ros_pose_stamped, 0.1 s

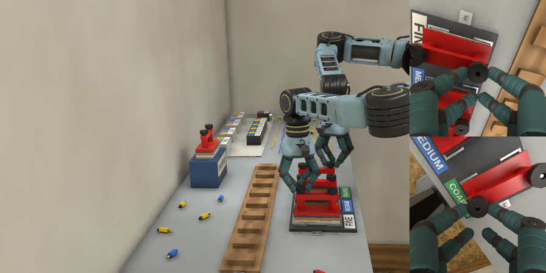R 341 1 103, 0 0 -100, 88 -47 1, 21, tips 19 -19 131, 19 19 131, -19 13 130, -19 -13 130. L 437 220 103, 0 0 -100, 97 24 0, 21, tips 19 19 131, 19 -18 131, -19 -8 128, -19 8 128. Base. Camera 387 1659 596, 19 -95 -24, -98 -18 -6
right_pose: {position: {x: 0.3409, y: 0.0013, z: 0.1031}, orientation: {x: 0.858, y: 0.514, z: 0.001, w: 0.003}}
right_gripper: {position: 0.0213}
right_thumb: {thumb_x: 0.0186, thumb_y: -0.0186, thumb_z: 0.1313}
right_index: {index_x: 0.0186, index_y: 0.0190, index_z: 0.1309}
right_middle: {middle_x: -0.0186, middle_y: 0.0133, middle_z: 0.1298}
right_ring: {ring_x: -0.0186, ring_y: -0.0132, ring_z: 0.1300}
left_pose: {position: {x: 0.4368, y: 0.2199, z: 0.1026}, orientation: {x: -0.615, y: -0.789, z: -0.001, w: 0.000}}
left_gripper: {position: 0.0206}
left_thumb: {thumb_x: 0.0189, thumb_y: 0.0185, thumb_z: 0.1309}
left_index: {index_x: 0.0186, index_y: -0.0183, index_z: 0.1307}
left_middle: {middle_x: -0.0186, middle_y: -0.0079, middle_z: 0.1282}
left_ring: {ring_x: -0.0186, ring_y: 0.0083, ring_z: 0.1279}
base: {forward: 0.0000, left: 0.0000, turn_left: 0.000}

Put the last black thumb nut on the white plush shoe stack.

right_pose: {position: {x: 0.3331, y: 0.0108, z: 0.1027}, orientation: {x: 0.975, y: 0.224, z: -0.001, w: 0.003}}
right_gripper: {position: 0.0064}
right_thumb: {thumb_x: 0.0188, thumb_y: -0.0155, thumb_z: 0.1304}
right_index: {index_x: 0.0186, index_y: 0.0130, index_z: 0.1294}
right_middle: {middle_x: -0.0186, middle_y: 0.0136, middle_z: 0.1298}
right_ring: {ring_x: -0.0186, ring_y: -0.0136, ring_z: 0.1300}
left_pose: {position: {x: 0.4253, y: 0.2206, z: 0.1020}, orientation: {x: -0.831, y: -0.557, z: -0.001, w: 0.000}}
left_gripper: {position: 0.0062}
left_thumb: {thumb_x: 0.0189, thumb_y: 0.0139, thumb_z: 0.1299}
left_index: {index_x: 0.0186, index_y: -0.0117, index_z: 0.1287}
left_middle: {middle_x: -0.0186, middle_y: -0.0110, middle_z: 0.1292}
left_ring: {ring_x: -0.0186, ring_y: 0.0112, ring_z: 0.1290}
base: {forward: 0.0001, left: -0.0002, turn_left: 0.000}
